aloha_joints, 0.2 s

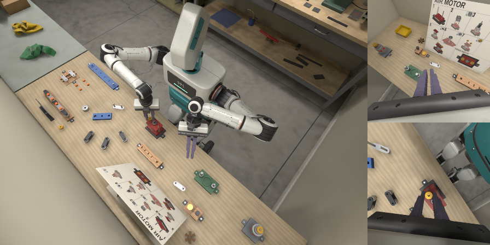R joints 114 25 -96 113 -68 86 -136, 353 -56 108, 0 0 -100, -67 74 0, 25. L joints 141 54 -106 129 -86 101 102, 410 288 223, 47 33 -82, 57 -82 0, 9. Torso joints 286. Base. Camera 700 456 1151, -38 -29 -88, -65 76 3
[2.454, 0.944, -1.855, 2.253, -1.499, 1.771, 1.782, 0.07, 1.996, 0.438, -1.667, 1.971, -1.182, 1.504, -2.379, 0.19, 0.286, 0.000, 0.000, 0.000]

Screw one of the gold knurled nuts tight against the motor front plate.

[2.453, 0.943, -1.855, 2.253, -1.499, 1.770, 1.783, 0.08, 2.013, 0.441, -1.685, 1.975, -1.172, 1.490, -2.186, 0.15, 0.287, 0.000, 0.000, 0.000]
